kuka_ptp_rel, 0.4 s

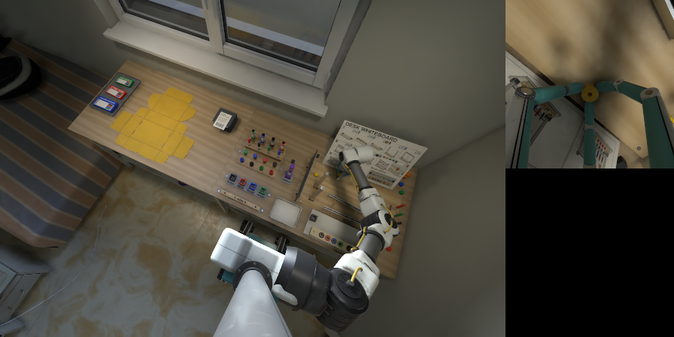R joints 51 27 -70 60 59 -73 -74, 640 -259 14, 0 0 -100, -26 97 0, 22, tips 0 -17 200, 15 9 200, -15 8 200. Torso joints 501. Base. Camera 28 16 1254, 33 16 -93, 42 -91 0

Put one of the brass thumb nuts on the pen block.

PTP_REL {A1 0.13, A2 0.63, A3 0.07, A4 1.39, A5 0.04, A6 -0.65, A7 0.61}
GRIP(17.5)
SET_thumb({thumb_x 0.0, thumb_y 16.4, thumb_z -7.3})
SET_index({index_x -20.3, index_y -12.1, index_z -10.8})
SET_middle({middle_x 19.6, middle_y -11.6, middle_z -11.2})
